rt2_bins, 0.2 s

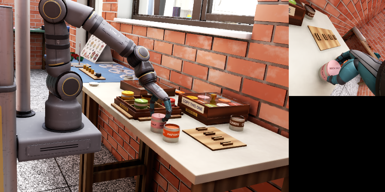R 329 -221 854, 1 -1 -100, 34 -94 1, 44, tips 12 11 104, 18 68 105, 3 67 104. Base. Camera -203 -1074 1175, 47 85 -25, 88 -46 9

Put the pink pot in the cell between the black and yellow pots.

0 128 128 134 128 128 128 162 128 128 128 128 128 128 128 128 128 128 128 128
